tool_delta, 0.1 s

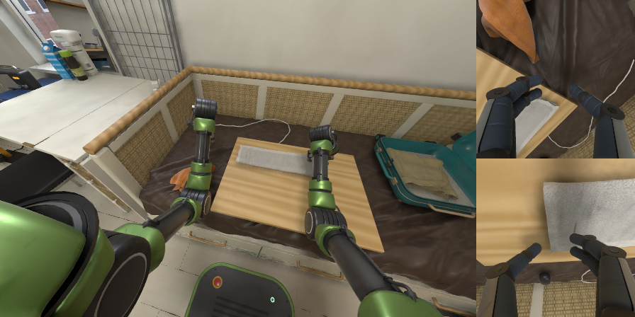R 417 629 560, 5 95 31, -98 -1 19, 43, tips 0 -31 145, 12 30 146, -12 30 146. L -148 519 611, -4 99 14, -31 -14 94, 40, tips 0 29 145, 12 -28 147, -12 -28 146. Base. Head 14 48. Camera 719, 0 74 67, 100 0 0

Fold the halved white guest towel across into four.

R503502516496508502501t500500500i500500500m500500500 L500500500500500500501t500500500i500500500m500500500 B500500500 E499500
